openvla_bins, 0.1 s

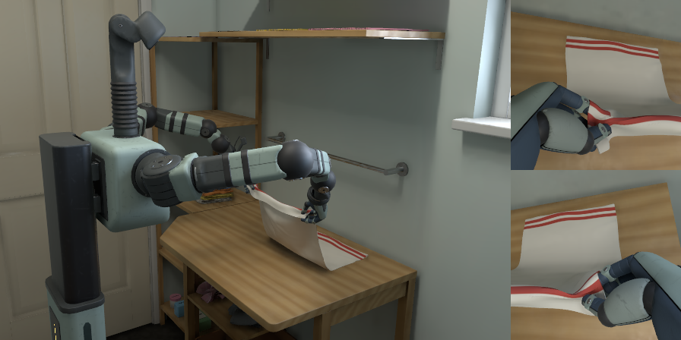R 148 130 1530, -63 34 70, 74 55 40, 0, tips 13 40 101, 18 47 104, 4 48 104, -11 44 102. L -11 63 1752, 33 69 -64, -49 -46 -74, 0, tips 14 -40 102, 18 -49 106, 3 -38 103, -10 -38 102. Base. Camera 726, 1 -97 -25

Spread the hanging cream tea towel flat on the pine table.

125 131 127 128 128 128 0 128 128 128 128 128 128 128 128 128 128 128 128 125 131 127 128 128 128 0 128 128 128 128 128 128 128 128 128 128 128 128 128 128 128
